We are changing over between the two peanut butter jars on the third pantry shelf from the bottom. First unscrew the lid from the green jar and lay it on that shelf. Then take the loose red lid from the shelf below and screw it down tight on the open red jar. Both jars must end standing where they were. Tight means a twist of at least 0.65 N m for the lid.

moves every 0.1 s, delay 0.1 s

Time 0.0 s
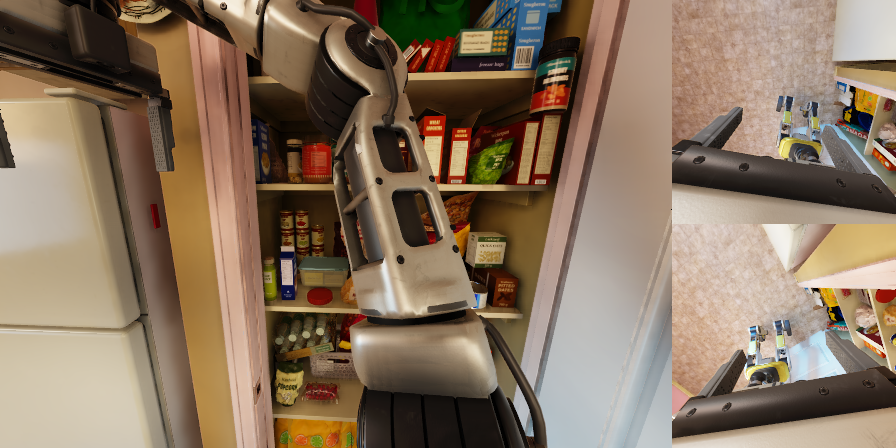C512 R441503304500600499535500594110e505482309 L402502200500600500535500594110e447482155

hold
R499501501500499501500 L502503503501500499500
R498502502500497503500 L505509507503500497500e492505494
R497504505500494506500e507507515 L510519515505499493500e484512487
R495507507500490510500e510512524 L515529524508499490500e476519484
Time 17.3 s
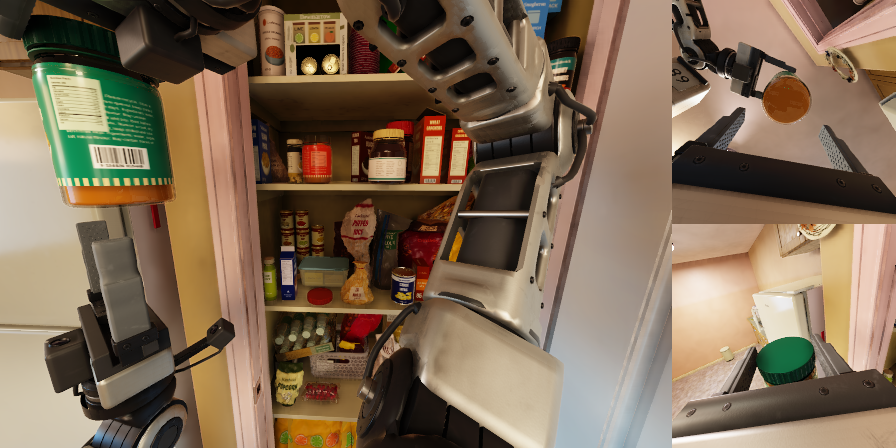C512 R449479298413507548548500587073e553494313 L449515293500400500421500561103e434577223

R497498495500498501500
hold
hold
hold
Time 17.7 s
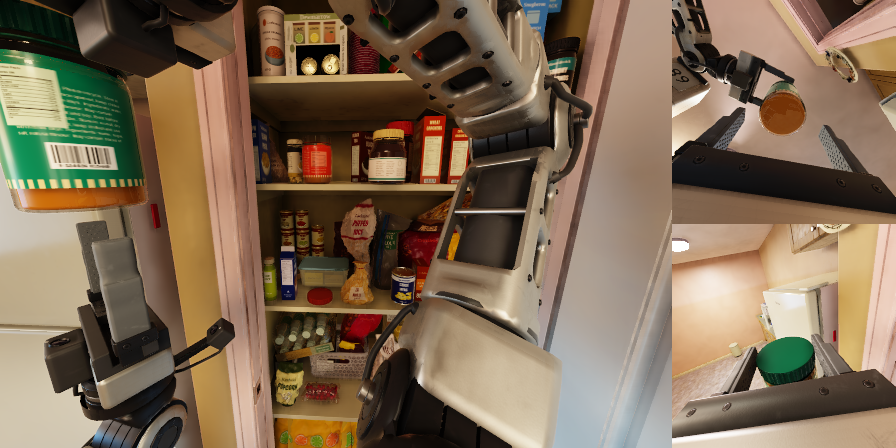C512 R447479294410507544544500590073e551493313 L449515293500400500421500561103e433577223

hold
L500494500e498495501
L500487500e497492502
L500476500e496488503
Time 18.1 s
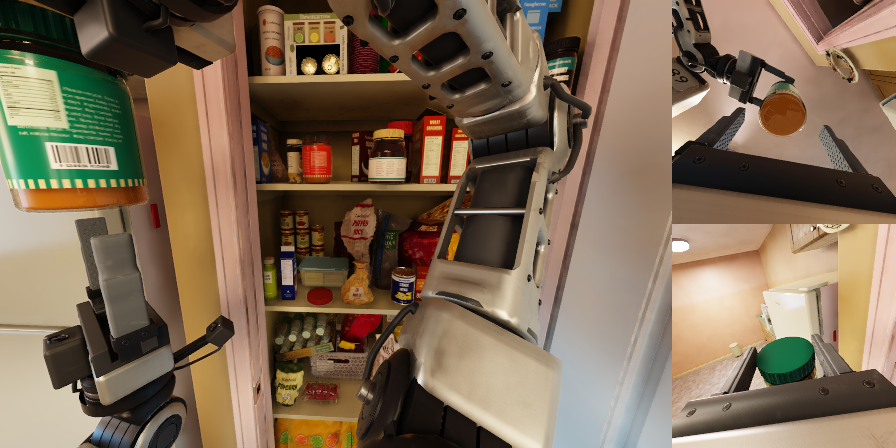C512 R446479294410507544544500590073e551493313 L449514293500400500421500561103e433577223

L501468499e496486504
L501469499e497487504
L500475500e498489503
L500485500e499493502
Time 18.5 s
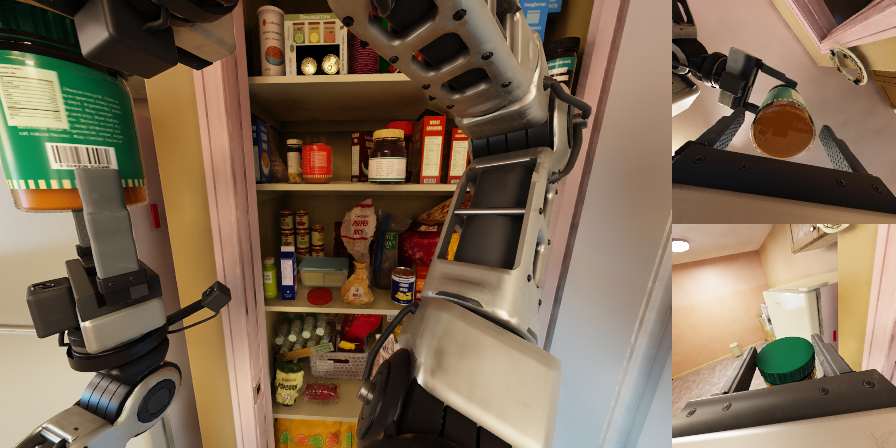C512 R447479294410507544544500590073e551493313 L449501293500400500421500561103e432571224

L500494500
hold
hold
L501500500500500500460
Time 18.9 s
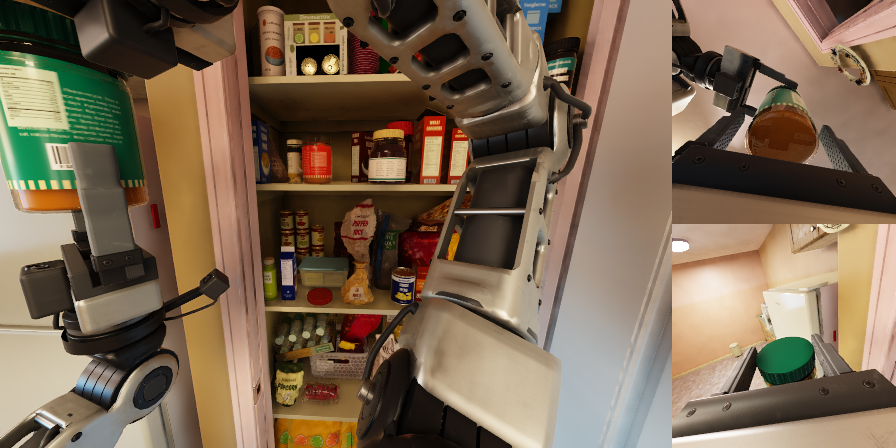C512 R447479294410507544544500590073e551493313 L449499293500400500421500561103e431570225

L501500500500500500460
L500500499500500500460
L499500500500500500460
L499500500500500500490
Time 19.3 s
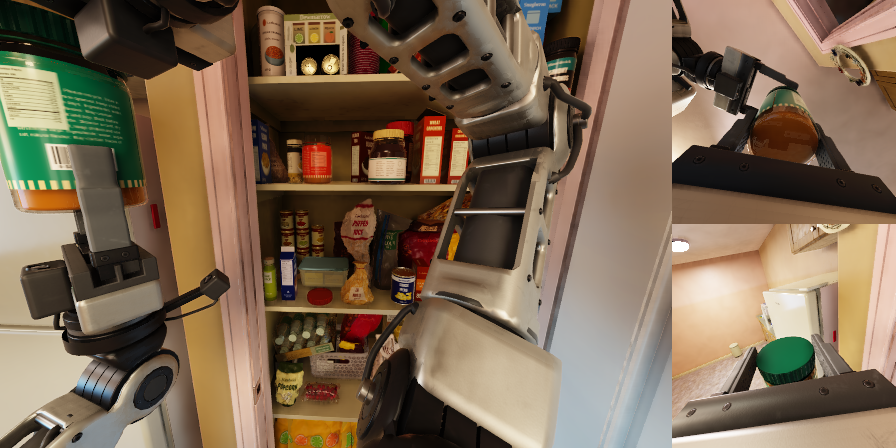C512 R446479294410507544544500590073e551493313 L449499293500400500421500561074e431570225

L500500500500500500490
L500500500500500500490
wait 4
L500500500500507499500
R501498500 L500500500500515499500
L500500499500525500500
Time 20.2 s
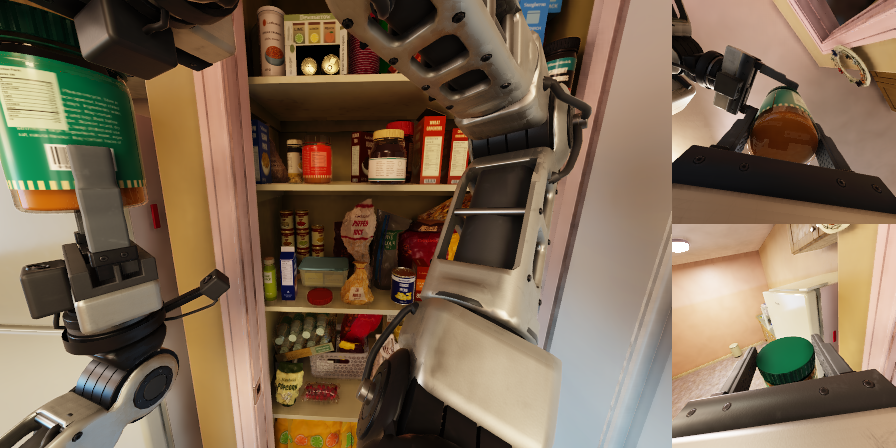C512 R446479294410507544544500590073e551493313 L449499293500400500423500564074e431569225

L499500499500534500500e496493500
L499501499500544499500
L499501500500551499500e496491500
L499500500500555499500
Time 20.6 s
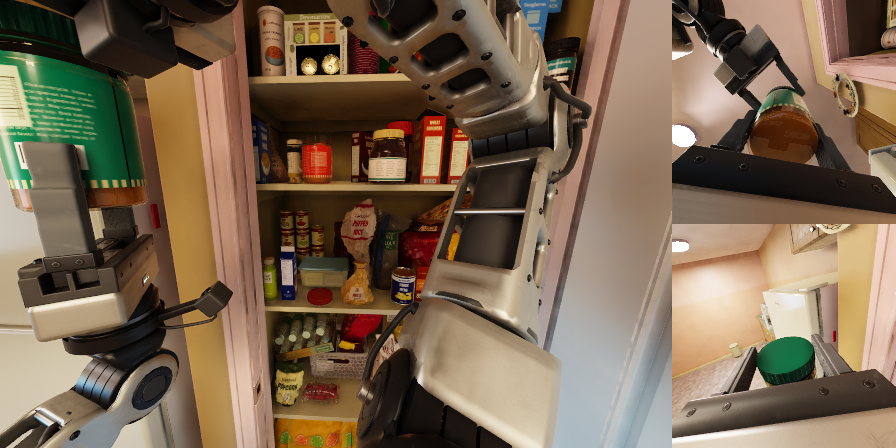C512 R446479294410507544544500590073e551493313 L449499293500400500463500593074e430567225

L499500500500556499500
R501498499 L499500500500555499500e498494500
L499501500500555499500
L499501500500555499500e498492501
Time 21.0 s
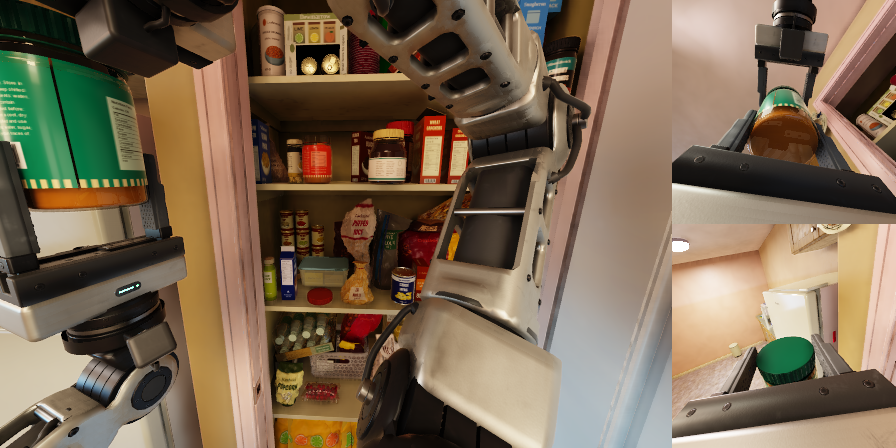C512 R446479294410507544544500590073e551493313 L449499293501400500543500590074e429564225

R501498499500500501500 L499501501500556499500
L499500501500556499500
L500500501499555499500e499494501
L500501501499555499500
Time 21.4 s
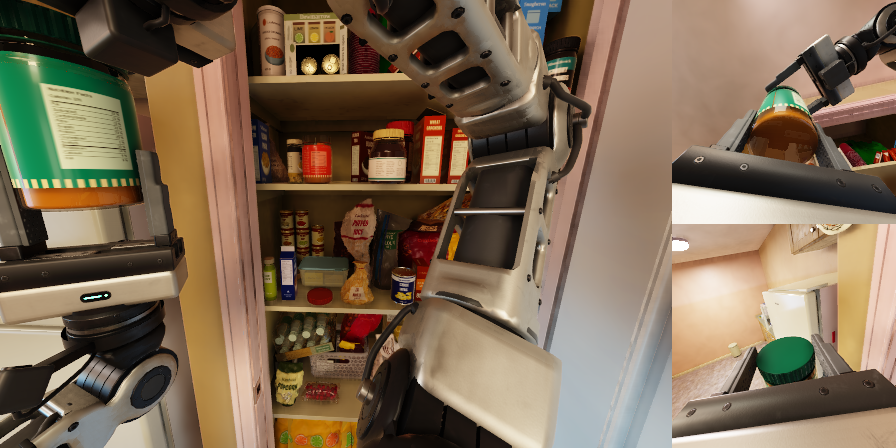C512 R446479295411507544544499590073e551493313 L449499293501400499596501529074e428561225

L500501501499555499500e499495500
L500501501499556499500
L500500501499556500500e499496500
L500500501499555500500
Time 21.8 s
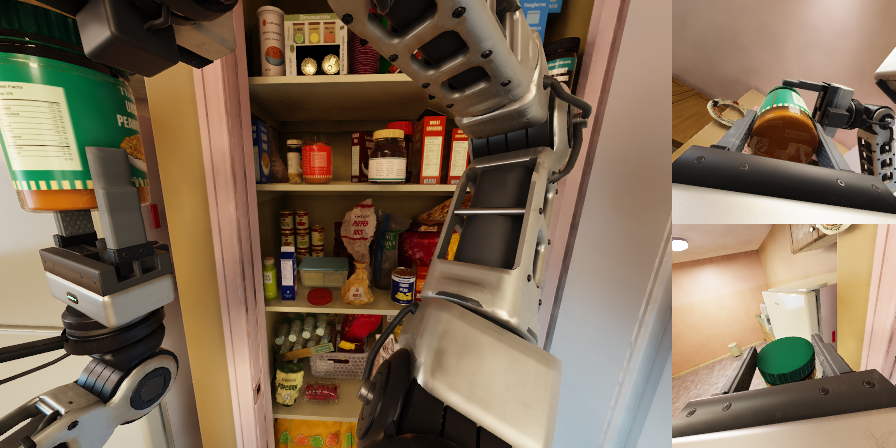C512 R447479295411508544544500590073e551493313 L449499293501400499586501449074e427559225

R500497499 L501500501499555500500e499495500
L501500501499556499500
L501501501499556500500e499497499
L501501501499556500500
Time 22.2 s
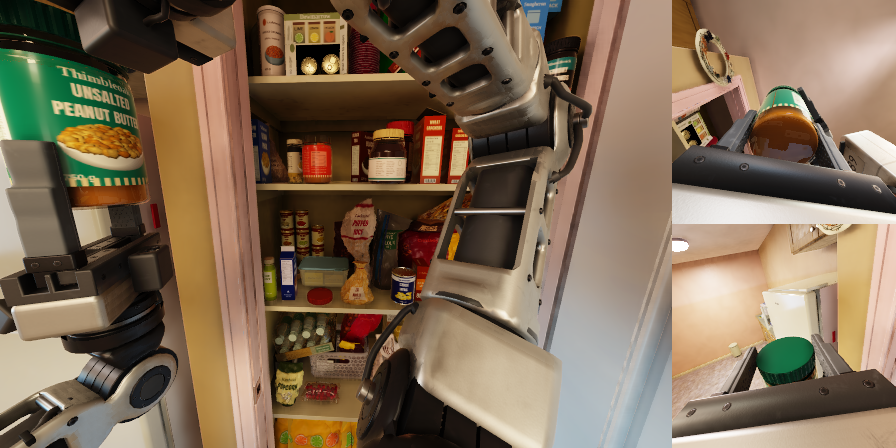C512 R447478294410508544544500590073e551492312 L448498293500400499521501402074e427557225

L501501501499555500500e499495500
L501501500499555500500
L501501500500553500500
R500498499 L501501500500542500500e500498500
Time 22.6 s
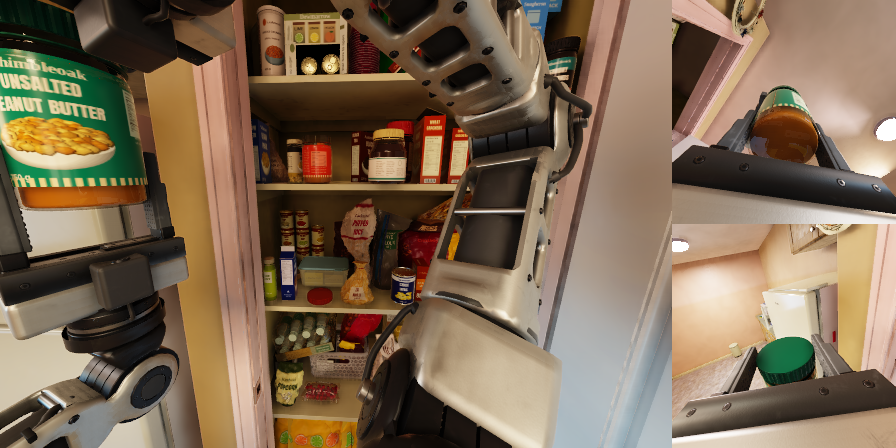C512 R447478294410508544544500590073e551492312 L448498293500400500442500419074e427555225

R500501500 L501499500500529500500
L500500500500515500500
L500503500500505500500
L500507500
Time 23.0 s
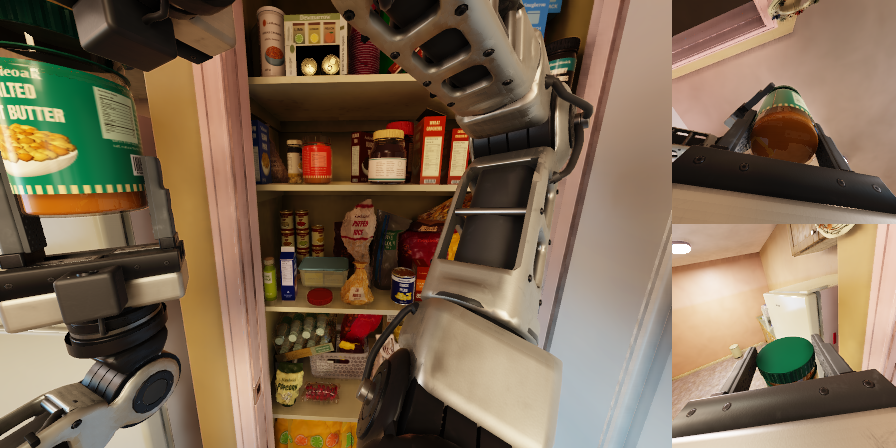C512 R447478294410506544544500590073e551493313 L449500293500400500412500453074e427556225

L500511499
L500514499
L500514500
L500510500
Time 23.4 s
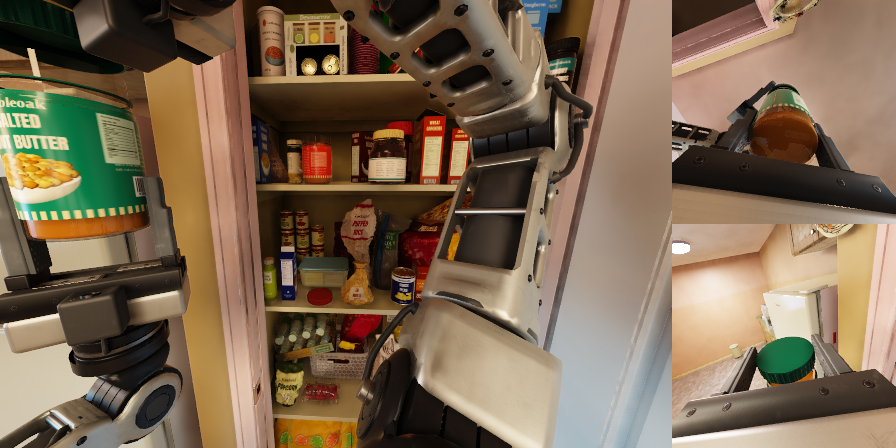C512 R447478294410506544544500590073e551493312 L449505293500400500411500454074e427559225

L501506500
hold
hold
hold
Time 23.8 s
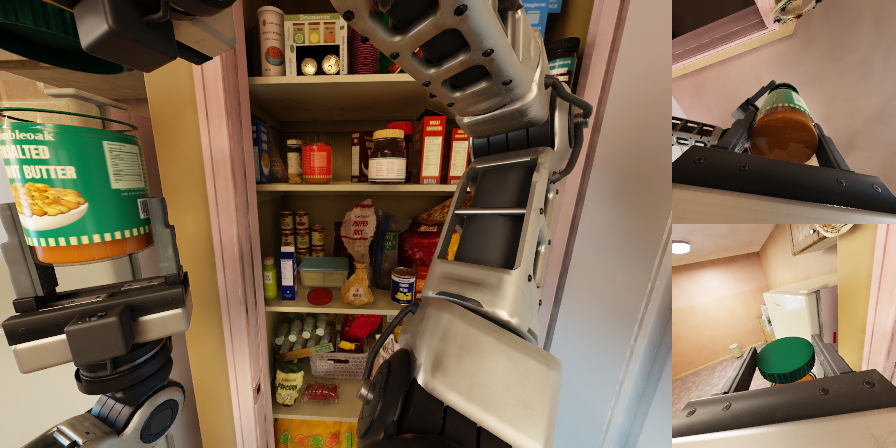C512 R447478294410507544544500590073e551493312 L449509293500400500411500454074e428561225

hold
hold
L501497499
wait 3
R505500506500502500500e500504504
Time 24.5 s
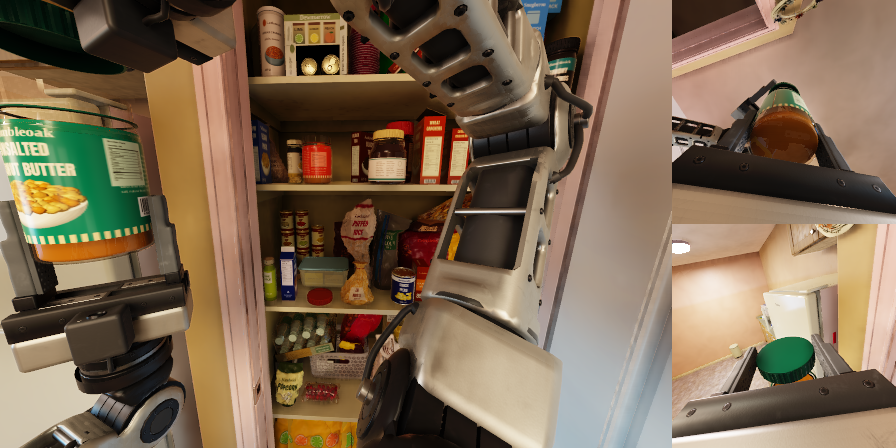C512 R447478294410507544544500590073e551493312 L449508293500400500411500454074e428560224

R511500515500505500500 Le499495500
R520501527500510500500
R528501537500514500500 L500498500
R532502543500516500500
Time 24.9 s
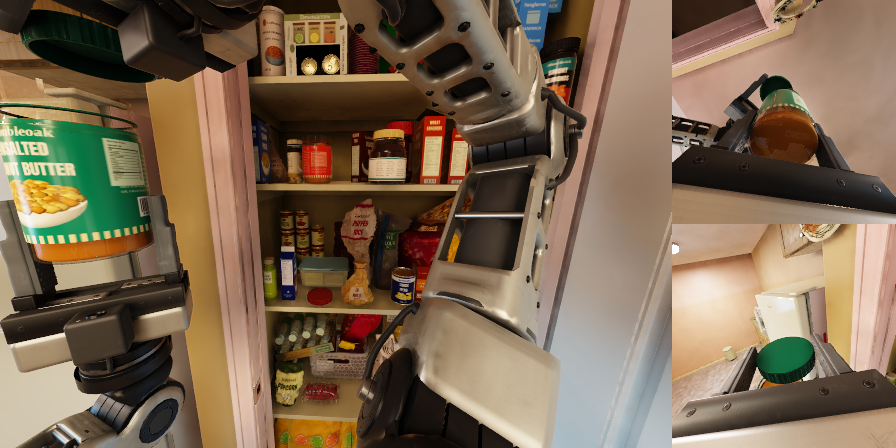C512 R451478301414507551551500586073e553495315 L449508293500400500411500454074e427559224

R533504545500517500500
R534506546500517500500
R534507546500518500500
R534510546500518500500e506523514
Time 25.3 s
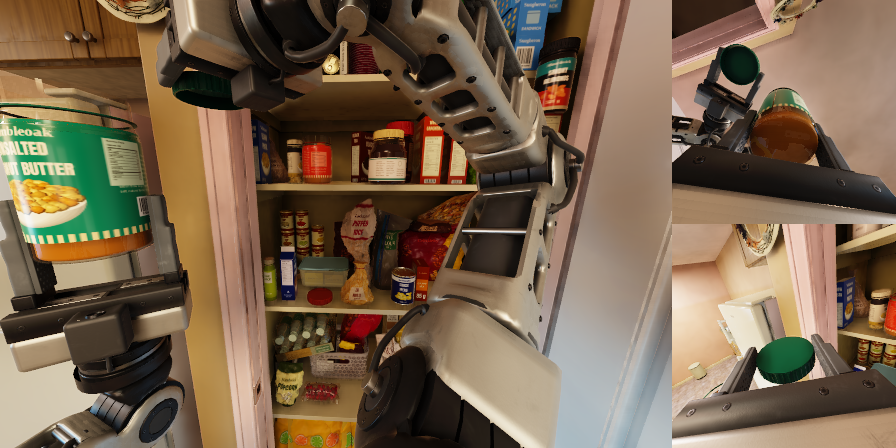C512 R465480320428506569569500572073e559504319 L449508293500400500411500454074e427559225

R534511545500518500500e504525516
R534511545500518500500e503525515
R535511545500519500500e502525514
R535512544500519500500e502526513
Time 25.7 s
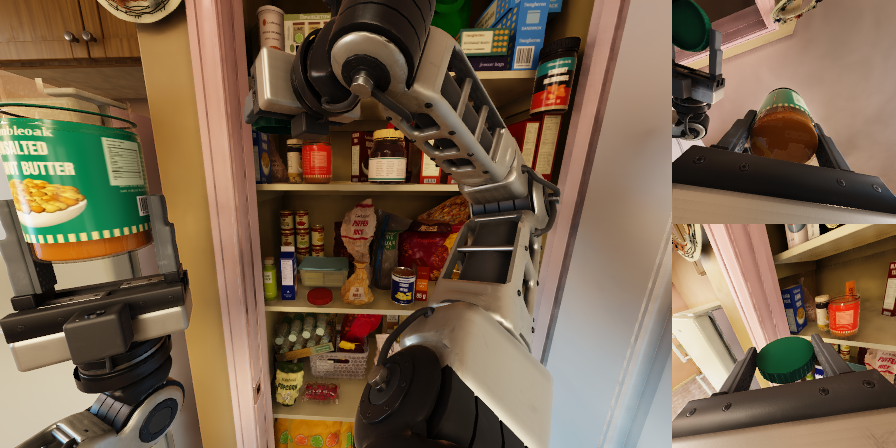C512 R480484339448506585586500552073e562515326 L449508293500400500411500454074e427559224

R534512544500518500500e508521502
R534511544500518500500e518514490
R536510543500518500500e518512488
R535512543500518500500
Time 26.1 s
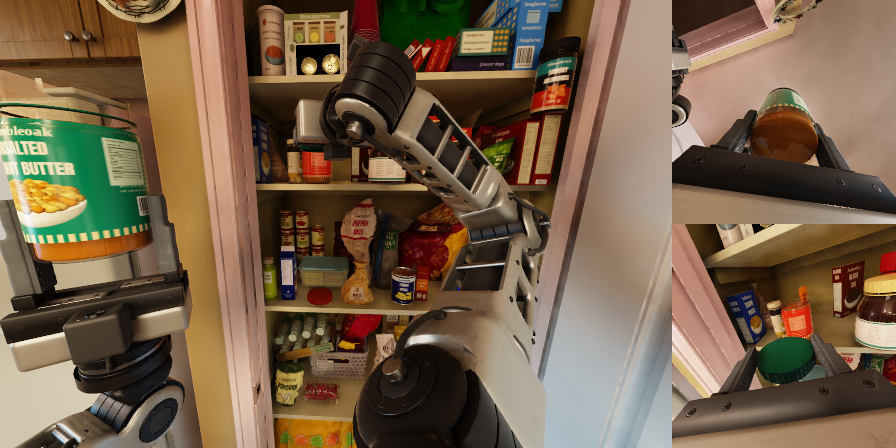C512 R494489359472507596596500528073e566525328 L449508293500400500411500454074e427559224

R531514542500516500500
R522518539500510500500
R513520536500505500500
R505519531
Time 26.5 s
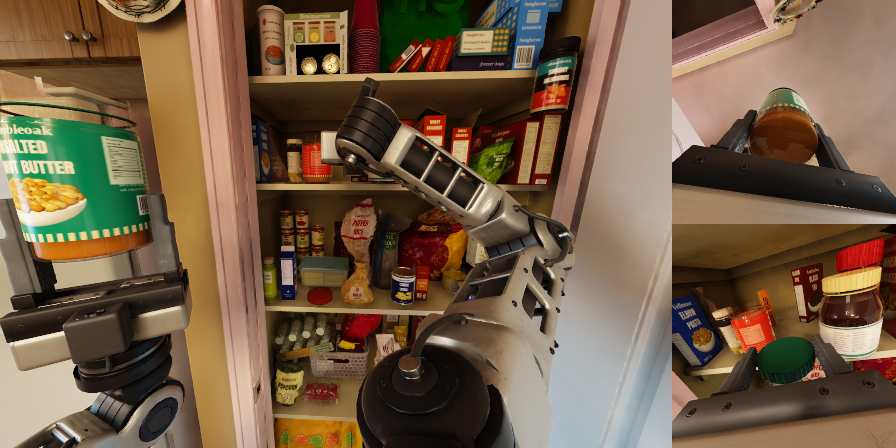C512 R506495376493507600600500507073e571531325 L449508293500400500411500454074e427559225

R501516526
R500512520
R500509515
R500507509
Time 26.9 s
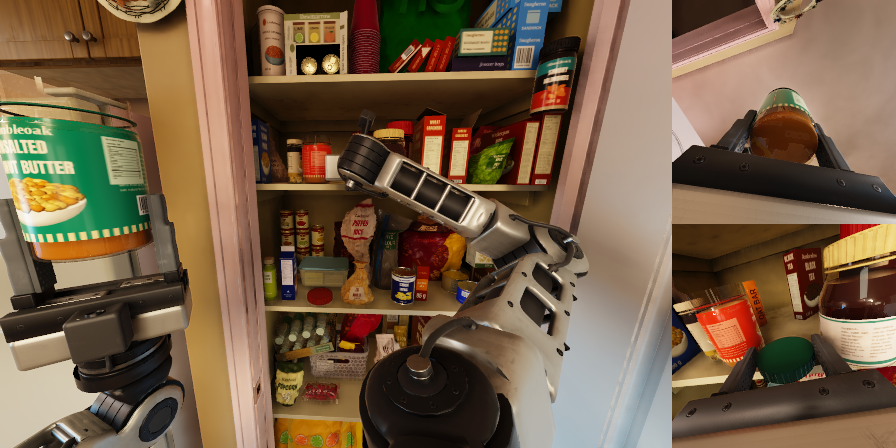C512 R507503388495507600600500505073e573533323 L449508293500400500411500454074e427559225

R500505504
R500502501
R500501500500499500510
R500501500500499500506
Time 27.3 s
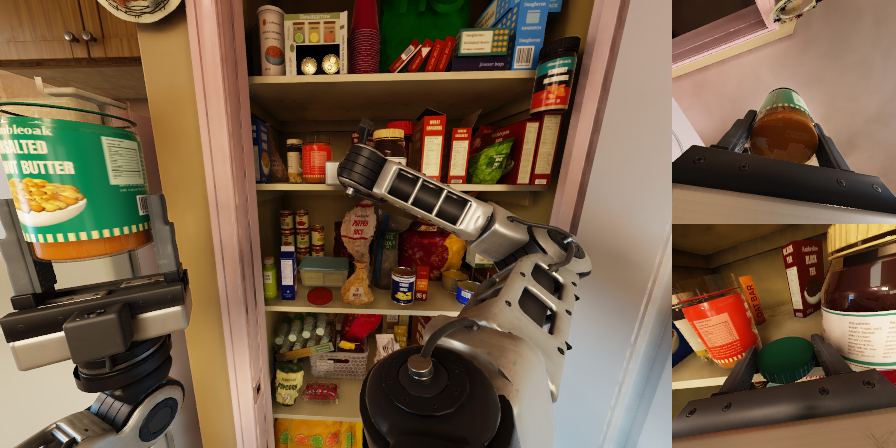C512 R507505391495507600600500505073e573534323 L449508293500400500411500454074e427559225

R500500499500500500500
hold
R500500500
hold
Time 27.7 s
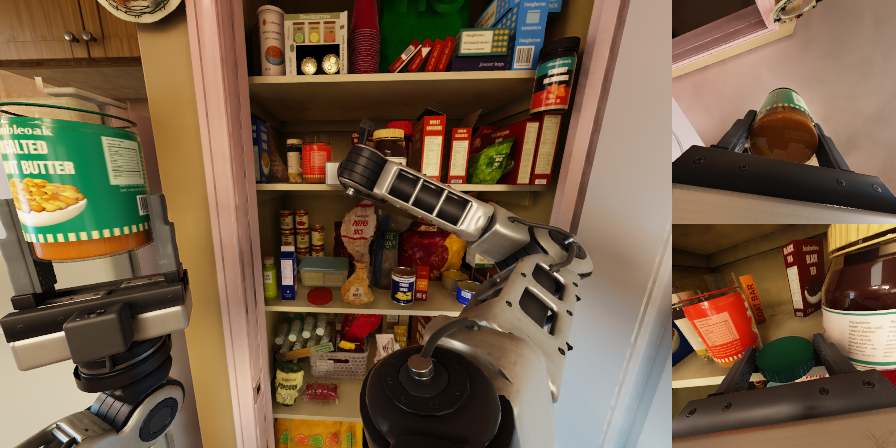C512 R507505391494507600600500506079e574534323 L449508293500400500411500454074e427559225

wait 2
R501499497
R501498494
R501495488e499501501
R501491483e497501503
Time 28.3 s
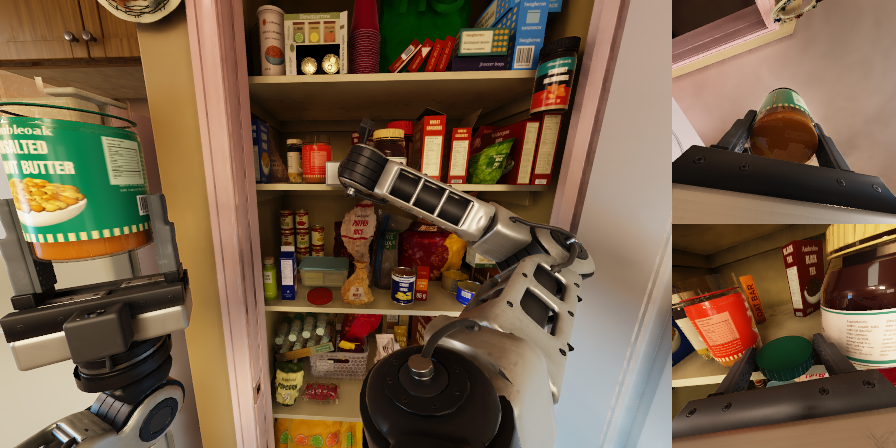C512 R507505390494507600600500506079e574534322 L449508293500400500411500454074e427559225

R501484477e495497504
R499479473500500500513e492492506
R493477467500498500500
R485478463500494500500
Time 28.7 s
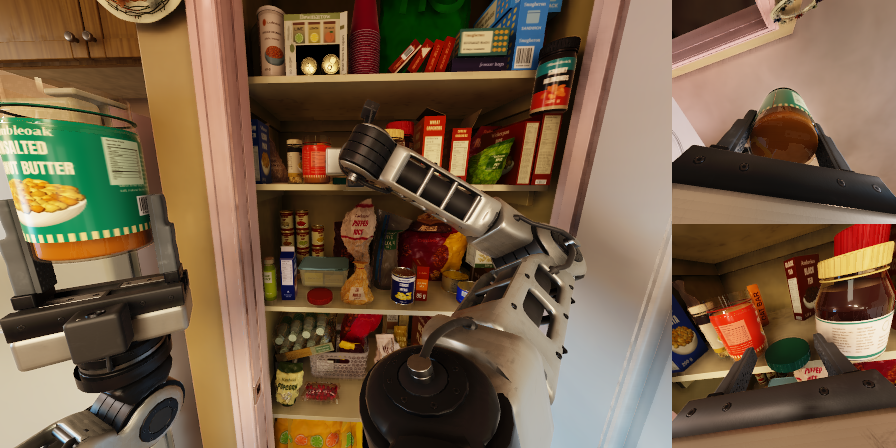C512 R507499380494507600600500506088e572533324 L449508293500400500411500454074e427559225

R476482460500489500500
R470486458500485500500
R466488457500483500500
R466488457500483500500
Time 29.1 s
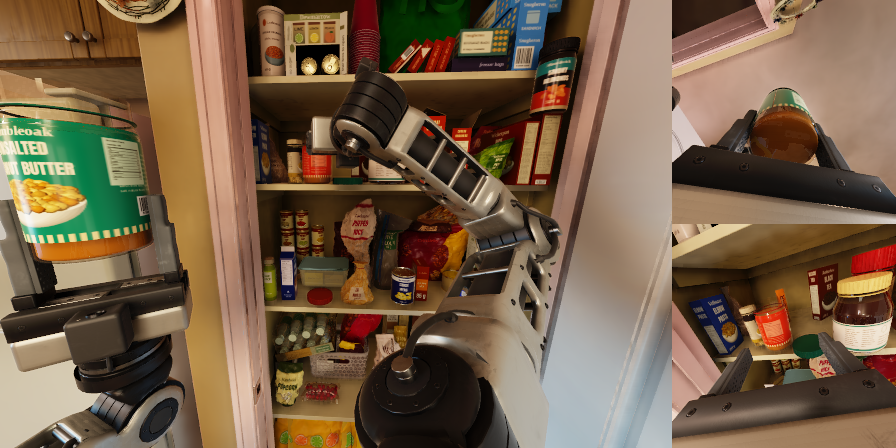C512 R498491363480507598598500520092e567527327 L449508293500400500411500454074e427559225

R465488456500482500500
R465488455500482500500
R466488455500482500500
R466488455500481500500
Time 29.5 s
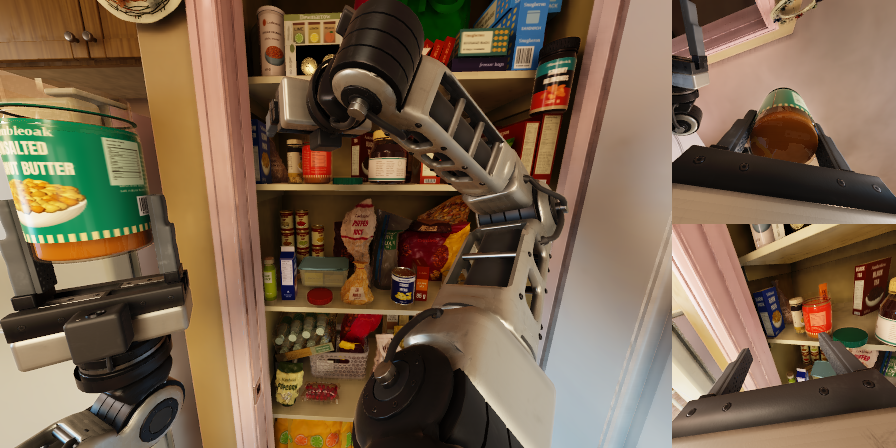C512 R484486344456507589590500544092e564516324 L449508293500400500411500454074e427559225

R466488455500481500500
R466488455500482501500
R465490454500482501500
R465493453500482500500
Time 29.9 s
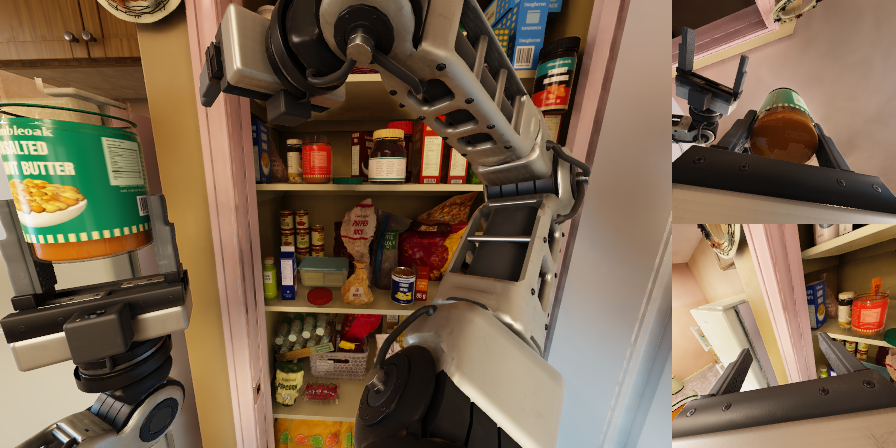C512 R469481325434507575575500566092e562506318 L449508293500400500411500454074e427559225

R465496453500482500500
R466498454500483501500
R469500458500484500500e484484495
R474500465500486500500e481488501 L500497500
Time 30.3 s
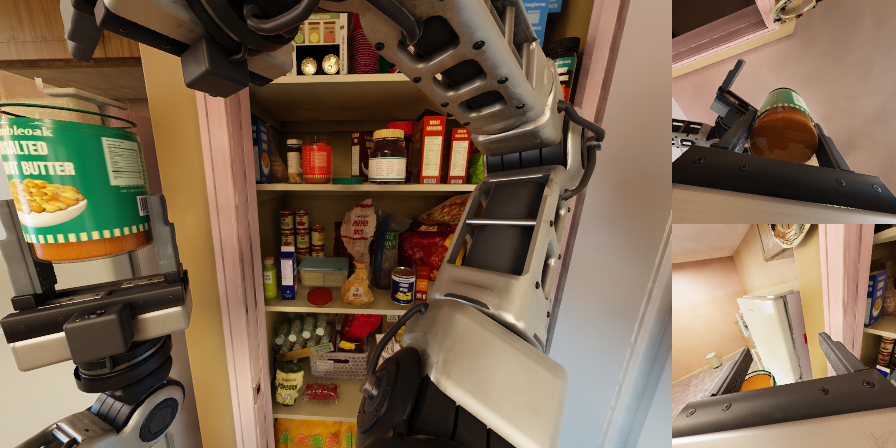C512 R455479305418507556556500583092e557497313 L449508293500400500411500454074e427559225

R483500478500491501500e484493505 L500491500
R491499489500495501500e490497505 L500485500
R497499495e495500503 L500481500
L500480500
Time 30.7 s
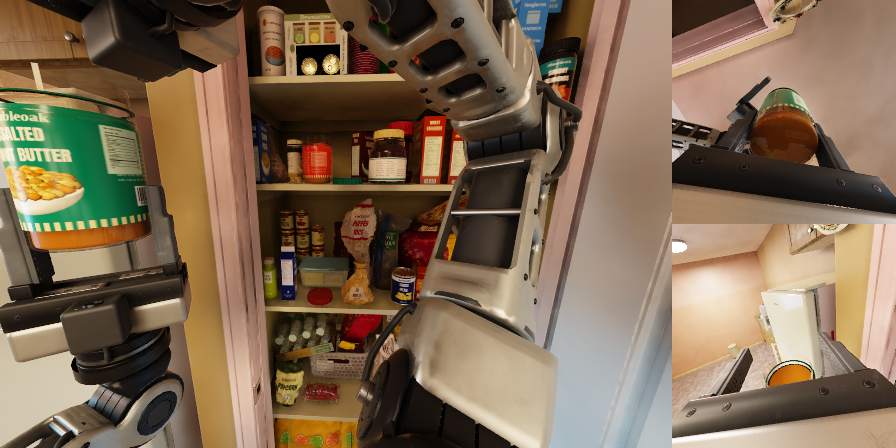C512 R447479294411507544544500590092e550493314 L449505293500400500411500454074e427558225

L500484500
L500490500
L500495500
hold
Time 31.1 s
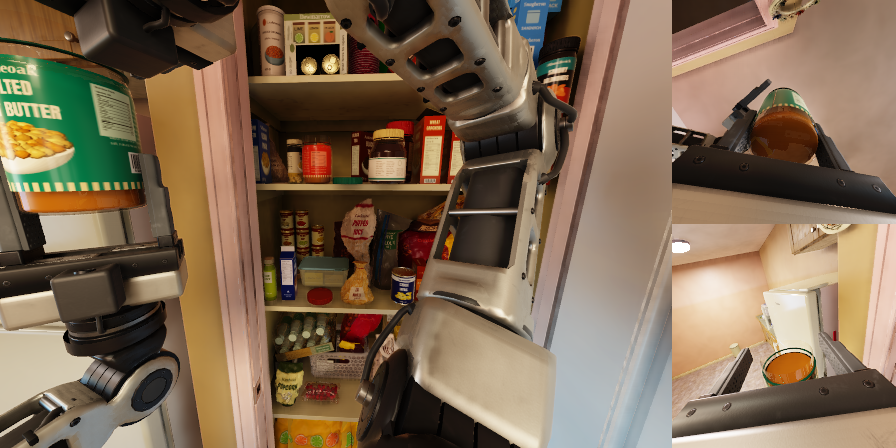C512 R447479294410507544544500590092e550493315 L448499293500400500411500454074e427555225

hold
R500500500500500500460
R500500500500500500460
R500500500500500500460
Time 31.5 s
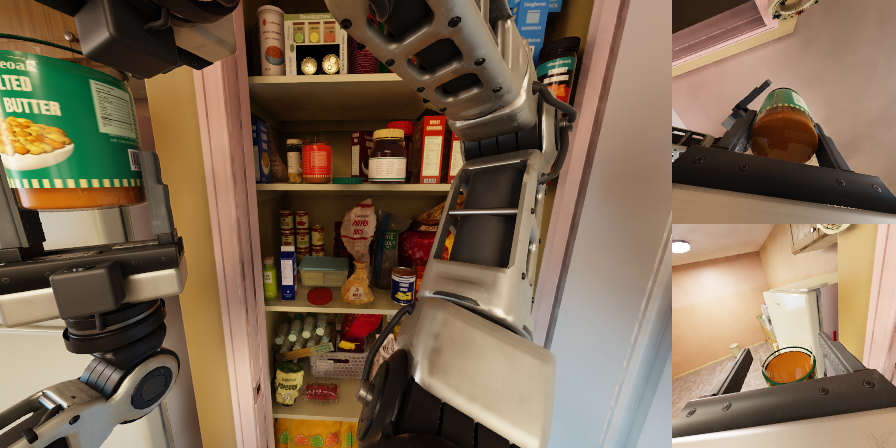C512 R447479294410507544544500590078e550493315 L449499293500400500411500454074e427555225

R500500499500500500490
R500500499500500500490
R500500500500500500490
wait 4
L500498500500500501529
hold
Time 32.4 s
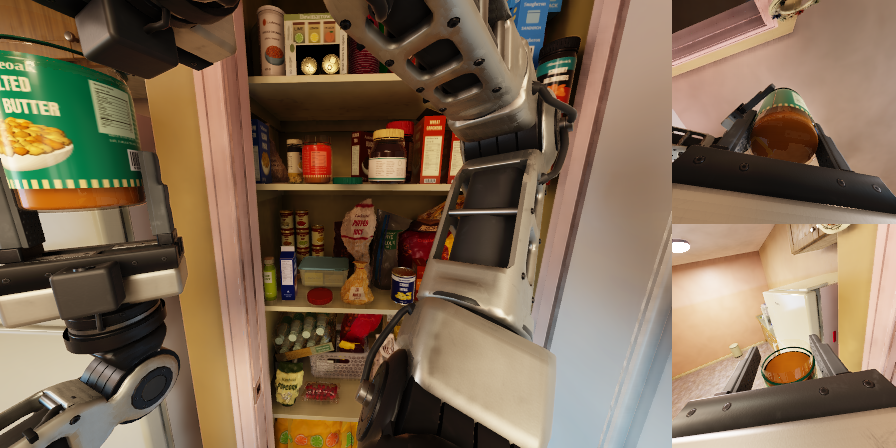C512 R447479294410507544544500590068e550493315 L448499293499400500411501454074e427555225

hold
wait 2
R501498499
hold
hold
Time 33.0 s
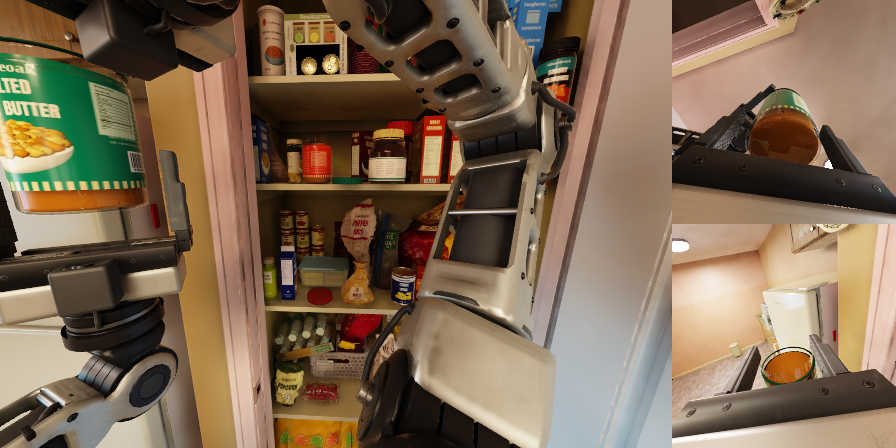C512 R447479294410507544544500590068e550493315 L448498293500400500411500454103e427554225

hold
hold
hold
L500502500
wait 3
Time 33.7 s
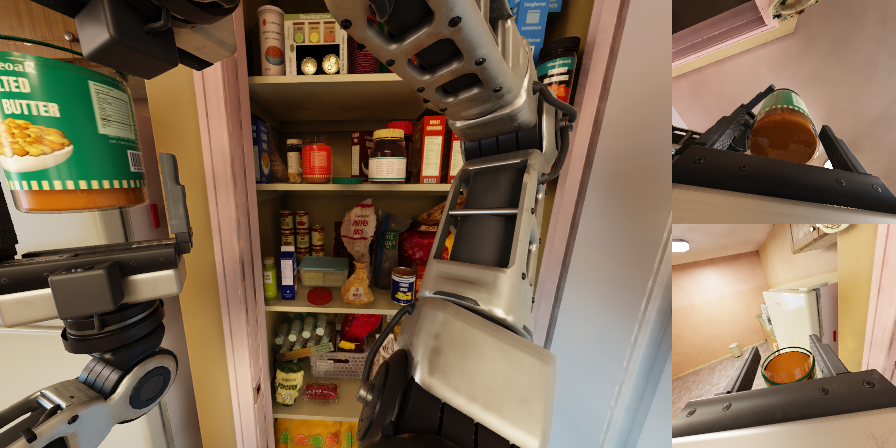C512 R447479294410507544544500590068e550493314 L448499294500400500411500454103e427555225

L501506499
L501515499
R500499500 L500526500
R501499501 L500534500e503514500
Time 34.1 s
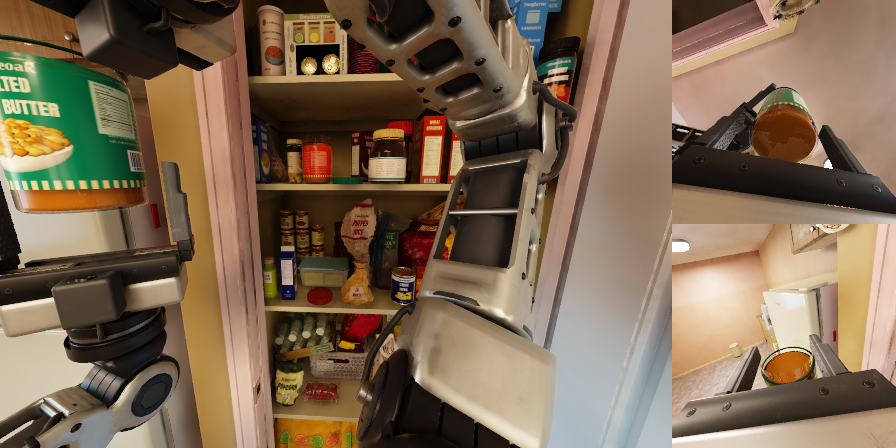C512 R447479294410507544544500590068e550493314 L449502293500400500411500454103e427557225

R504498506500502500500 L501531499
R510497513500505500500 L501522499
R520495524500510500500 L501512500
R529494535501515501500
